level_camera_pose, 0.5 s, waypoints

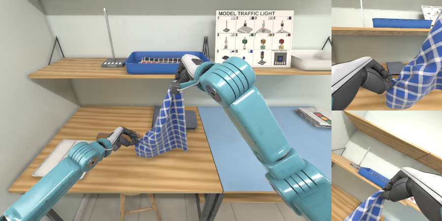R 40 191 448, -30 76 58, 0 -61 79, 0, tips 13 41 125, 20 50 125, 3 49 125. L -130 466 453, 65 69 32, 24 22 -95, 0, tips 15 -41 123, 21 -54 125, 4 -55 124. Base. Head 0 34. Camera 1433, 0 56 83, 100 0 0
R510548362470576558500439579000t500500500i500500500m500500500 L467616363565569532524522405000t500500500i500500500m500500500 B500500500 E500500

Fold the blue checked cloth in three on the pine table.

Rt504518494i500490496m501496497 L469619363566569531524520405000t501494498i499505498m500499501 E501500
